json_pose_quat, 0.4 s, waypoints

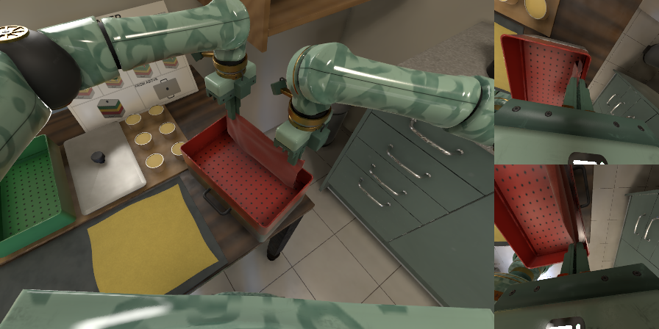R 425 -92 946, -1 -1 -100, 73 -69 0, 2. L 558 52 948, -1 0 -100, 73 -68 -1, 3. Base. Head 2 57. Camera 140 2 1351, 55 2 -84, 4 -100 0
{"right": {"position": [0.425, -0.092, 0.946], "rotation": [0.001, 0.918, 0.396, -0.005], "gripper": 0.002}, "left": {"position": [0.558, 0.052, 0.948], "rotation": [0.003, -0.917, -0.400, 0.003], "gripper": 0.003}, "base": [0.000, 0.000, 0.000], "head": [0.036, 0.993]}

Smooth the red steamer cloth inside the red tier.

{"right": {"position": [0.424, -0.092, 0.936], "gripper": 0.001}, "left": {"position": [0.558, 0.053, 0.935], "gripper": 0.000}}
